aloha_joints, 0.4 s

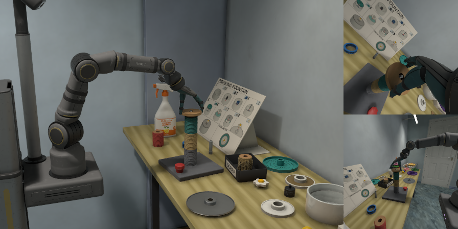R joints 45 14 51 91 -18 45 11, 551 2 255, -2 0 -100, 100 -1 -2, 81, tips 6 6 106, 19 105 96, 3 96 104. Torso joints 511. Base. Camera -48 -1522 722, 31 91 -28, 94 -33 0
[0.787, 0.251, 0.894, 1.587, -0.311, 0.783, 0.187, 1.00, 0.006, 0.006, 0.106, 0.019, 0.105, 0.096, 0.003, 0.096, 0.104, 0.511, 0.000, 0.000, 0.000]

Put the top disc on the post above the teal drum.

[0.783, 0.254, 0.886, 1.616, -0.319, 0.751, 0.196, 0.83, 0.007, 0.021, 0.107, 0.019, 0.105, 0.096, 0.003, 0.083, 0.107, 0.511, 0.000, 0.000, 0.000]
